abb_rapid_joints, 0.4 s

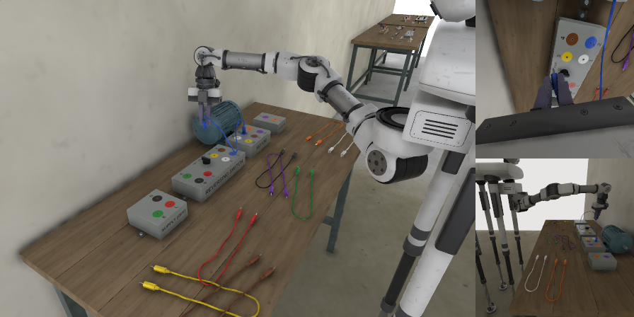R joints 39 110 -103 56 -53 92 82, 863 -80 175, -9 22 -97, -92 -38 -1, 12. Torso joints 599. Base. Camera 232 741 646, 44 -73 -52, -86 -52 0
MoveAbsJ [39.4,109.8,-103.0,56.2,-52.6,92.2,82.5], vmax, fine, tool0;
g_MoveTo 11.8;
Set_torso [598.9];
Set_base [0.0,0.0,0.0];

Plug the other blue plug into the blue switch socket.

MoveAbsJ [51.6,109.3,-99.8,68.4,-45.6,85.4,96.2], vmax, fine, tool0;
g_MoveTo 0.0;
